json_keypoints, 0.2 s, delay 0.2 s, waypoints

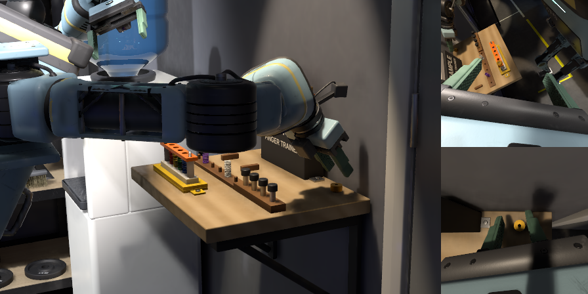R 647 -223 48, 60 17 -78, 27 -96 -1, 38. L 341 198 260, -16 -77 -61, -80 47 -38, 110. Camera -46 -1386 443, 35 90 -25, 93 -37 -2
{"right": {"points": [574.9, -243.7, 141.2, 639.4, -194.8, 48.0, 654.8, -250.8, 47.4]}, "left": {"points": [360.5, 290.5, 333.2, 289.5, 228.0, 234.7, 393.2, 167.3, 284.3]}}

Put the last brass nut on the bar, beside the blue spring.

{"right": {"points": [571.8, -247.9, 118.2, 636.3, -199.1, 24.9, 651.6, -255.1, 24.3]}, "left": {"points": [360.3, 290.6, 333.3, 289.4, 228.1, 234.9, 393.1, 167.4, 284.5]}}
